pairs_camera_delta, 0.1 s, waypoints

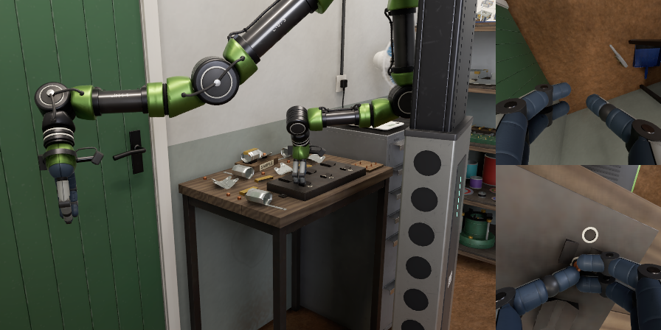R 183 66 1649, 1 99 16, -29 16 -94, 0, tips 0 -7 129, 12 7 132, -12 4 130. L -384 103 1020, 2 96 28, 30 26 -92, 17, tips 0 17 146, 12 -17 147, -12 -17 147. Base. Camera 558, -2 -96 -28

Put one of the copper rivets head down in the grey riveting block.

R: position x=+0 y=+0 z=+0 rotation rx=+0.0 ry=+0.5 rz=+0.1 grip=+11 thumb thumb_x=+0 thumb_y=-9 thumb_z=+0 index index_x=+0 index_y=+8 index_z=-1 middle middle_x=+0 middle_y=+10 middle_z=+0 | L: position x=+0 y=-1 z=+1 rotation rx=+0.3 ry=+0.6 rz=+0.0 grip=+1 thumb thumb_x=+0 thumb_y=+0 thumb_z=+0 index index_x=+0 index_y=-1 index_z=+0 middle middle_x=+0 middle_y=-1 middle_z=+0 | base forward=+0 left=+0 turn_left=+0.0
